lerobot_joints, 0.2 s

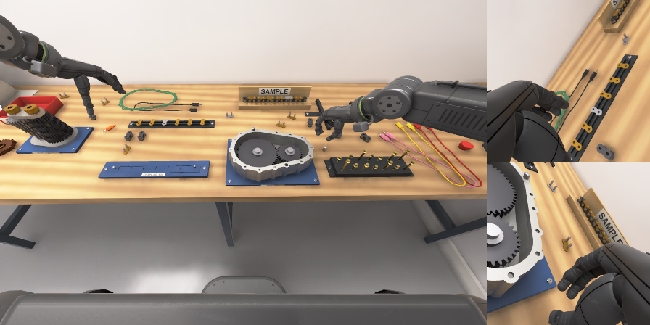R joints 114 64 -123 107 93 -39 7, 532 -248 959, 0 1 -100, 82 58 1, 21, tips 13 23 104, 20 56 105, 5 56 105, -8 34 56, -18 33 50. L joints 127 71 -118 95 103 -59 -1, 542 359 1073, 0 0 -100, -92 39 0, 81, tips 13 10 103, 18 -89 104, 3 -90 105, -11 -90 102, -24 -88 86. Torso joints 688. Base. Head 0 53. Camera 127 0 1350, 60 0 -80, 0 -100 0
{"right_j1.pos": 114.2, "right_j2.pos": 64.1, "right_j3.pos": -122.6, "right_j4.pos": 107.5, "right_j5.pos": 93.0, "right_j6.pos": -39.5, "right_j7.pos": 6.7, "right_grip.pos": 26, "right_thumb_x.pos": 12.6, "right_thumb_y.pos": 22.8, "right_thumb_z.pos": 104.3, "right_index_x.pos": 19.7, "right_index_y.pos": 56.0, "right_index_z.pos": 105.4, "right_middle_x.pos": 5.3, "right_middle_y.pos": 56.1, "right_middle_z.pos": 105.4, "right_ring_x.pos": -8.5, "right_ring_y.pos": 33.6, "right_ring_z.pos": 55.6, "right_little_x.pos": -18.2, "right_little_y.pos": 32.6, "right_little_z.pos": 50.0, "left_j1.pos": 127.0, "left_j2.pos": 71.0, "left_j3.pos": -117.8, "left_j4.pos": 95.4, "left_j5.pos": 102.8, "left_j6.pos": -59.4, "left_j7.pos": -0.9, "left_grip.pos": 100, "left_thumb_x.pos": 12.6, "left_thumb_y.pos": 10.3, "left_thumb_z.pos": 103.3, "left_index_x.pos": 17.7, "left_index_y.pos": -89.1, "left_index_z.pos": 104.2, "left_middle_x.pos": 3.4, "left_middle_y.pos": -89.5, "left_middle_z.pos": 105.2, "left_ring_x.pos": -10.5, "left_ring_y.pos": -90.1, "left_ring_z.pos": 102.1, "left_little_x.pos": -23.7, "left_little_y.pos": -87.9, "left_little_z.pos": 85.7, "t1.pos": 688.1, "forward.pos": 0.0, "left.pos": 0.0, "turn_left.pos": 0.0, "pan.pos": 0.1, "tilt.pos": 52.7}

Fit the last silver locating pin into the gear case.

{"right_j1.pos": 109.4, "right_j2.pos": 66.8, "right_j3.pos": -120.3, "right_j4.pos": 102.7, "right_j5.pos": 104.4, "right_j6.pos": -39.9, "right_j7.pos": -15.8, "right_grip.pos": 26, "right_thumb_x.pos": 12.7, "right_thumb_y.pos": 22.7, "right_thumb_z.pos": 104.3, "right_index_x.pos": 19.7, "right_index_y.pos": 55.8, "right_index_z.pos": 105.4, "right_middle_x.pos": 5.3, "right_middle_y.pos": 56.1, "right_middle_z.pos": 105.4, "right_ring_x.pos": -8.5, "right_ring_y.pos": 33.5, "right_ring_z.pos": 55.6, "right_little_x.pos": -17.2, "right_little_y.pos": 32.6, "right_little_z.pos": 49.6, "left_j1.pos": 127.0, "left_j2.pos": 71.0, "left_j3.pos": -117.9, "left_j4.pos": 95.4, "left_j5.pos": 102.8, "left_j6.pos": -59.4, "left_j7.pos": -0.9, "left_grip.pos": 100, "left_thumb_x.pos": 12.6, "left_thumb_y.pos": 10.3, "left_thumb_z.pos": 103.3, "left_index_x.pos": 17.7, "left_index_y.pos": -89.1, "left_index_z.pos": 104.2, "left_middle_x.pos": 3.4, "left_middle_y.pos": -89.5, "left_middle_z.pos": 105.2, "left_ring_x.pos": -10.5, "left_ring_y.pos": -90.1, "left_ring_z.pos": 102.1, "left_little_x.pos": -23.7, "left_little_y.pos": -87.9, "left_little_z.pos": 85.7, "t1.pos": 688.1, "forward.pos": 0.0, "left.pos": -0.2, "turn_left.pos": 0.0, "pan.pos": 0.1, "tilt.pos": 52.7}
